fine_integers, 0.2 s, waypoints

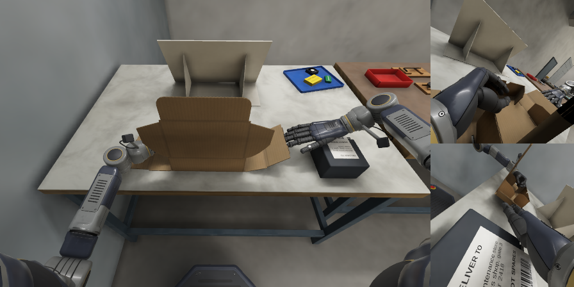R 514 -326 802, 0 19 -98, 2 98 19, 30, tips 56 104 74, 27 143 96, 5 154 101, -18 145 97, -40 122 85. L 543 84 850, 0 -97 -22, -98 4 -20, 8, tips 18 -32 124, 24 -54 125, 7 -57 125, -9 -40 65, -22 -40 58. Base. Head 0 50. Camera 109 -1 1327, 64 0 -77, 0 -100 0
51363,-32595,80175,-373,-31207,-2937,2970,5590,10400,7414,2651,14336,9648,498,15404,10080,-1755,14523,9740,-3995,12238,8533,54301,8404,85018,12547,-15413,12291,849,1821,-3208,12375,2410,-5402,12529,667,-5712,12548,-943,-4039,6458,-2157,-3967,5832,0,0,0,21,8706

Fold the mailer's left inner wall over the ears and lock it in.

51661,-30748,81292,-362,-31252,-3234,3003,5599,10431,7428,2648,14363,9610,487,15406,10149,-1749,14524,9740,-4001,12275,8477,54226,8259,84398,12445,-15244,12319,927,1549,-3081,12375,2410,-5395,12529,591,-5539,12499,-951,-4058,6498,-2142,-3967,5836,-3,5,4,22,8698
